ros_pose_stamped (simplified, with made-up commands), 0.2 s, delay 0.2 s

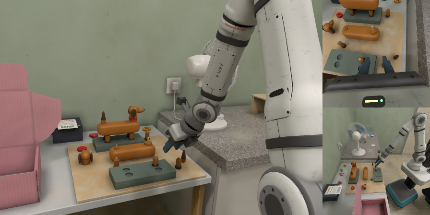R 510 -200 93, 62 -8 -78, -14 -99 0, 36. Camera -6 389 445, 67 -69 -26, -70 -71 5
pose: {position: {x: 0.5104, y: -0.2005, z: 0.0928}, orientation: {x: 0.942, y: -0.066, z: 0.328, w: 0.022}}
gripper: {position: 0.0364}

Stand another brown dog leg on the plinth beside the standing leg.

pose: {position: {x: 0.4993, y: -0.2283, z: 0.0757}, orientation: {x: 0.946, y: -0.077, z: 0.315, w: 0.026}}
